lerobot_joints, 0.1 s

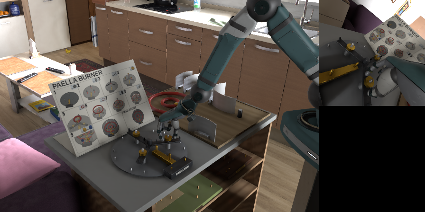R joints 34 37 121 -15 0, 495 -272 63, 0 0 -100, 83 -56 0, 12, tips -1 27 124, 31 65 126, 7 44 69. Torso joints 653. Base. Camera 778 742 751, -21 -86 -46, -97 23 1
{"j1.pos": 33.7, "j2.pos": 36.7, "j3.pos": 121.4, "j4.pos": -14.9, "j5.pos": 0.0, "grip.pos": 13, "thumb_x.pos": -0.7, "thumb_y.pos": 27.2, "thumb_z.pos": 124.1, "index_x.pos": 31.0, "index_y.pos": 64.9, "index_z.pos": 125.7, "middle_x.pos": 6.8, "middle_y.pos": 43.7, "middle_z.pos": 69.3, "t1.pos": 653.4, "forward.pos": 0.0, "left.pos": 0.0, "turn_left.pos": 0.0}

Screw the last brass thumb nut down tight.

{"j1.pos": 33.7, "j2.pos": 36.6, "j3.pos": 121.4, "j4.pos": -14.9, "j5.pos": 0.0, "grip.pos": 0, "thumb_x.pos": 3.9, "thumb_y.pos": 39.2, "thumb_z.pos": 123.1, "index_x.pos": 27.5, "index_y.pos": 53.5, "index_z.pos": 123.2, "middle_x.pos": 6.8, "middle_y.pos": 43.7, "middle_z.pos": 69.0, "t1.pos": 653.4, "forward.pos": 0.0, "left.pos": 0.0, "turn_left.pos": 0.0}
